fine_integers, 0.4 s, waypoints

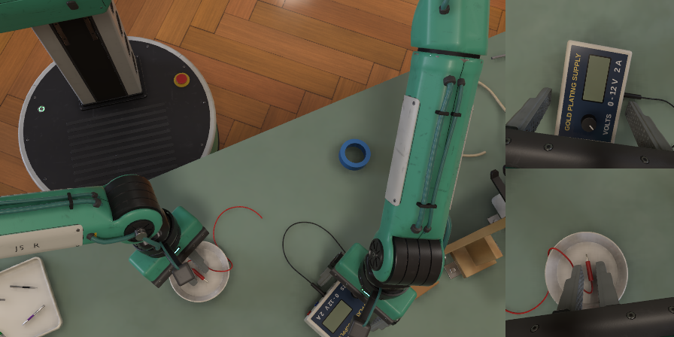R 563 165 21, 36 26 -90, 57 -82 -1, 16. L 668 396 37, 14 -21 -97, -83 -56 0, 94. Camera 693 217 901, -30 9 -95, 24 97 1
56339,16534,2130,-27913,-8690,-6441,1646,66795,39591,3659,26565,-14079,3394,9371

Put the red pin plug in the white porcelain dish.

55947,16268,4598,-27926,-8699,-6411,5046,66378,40218,7258,26560,-14074,3390,9371
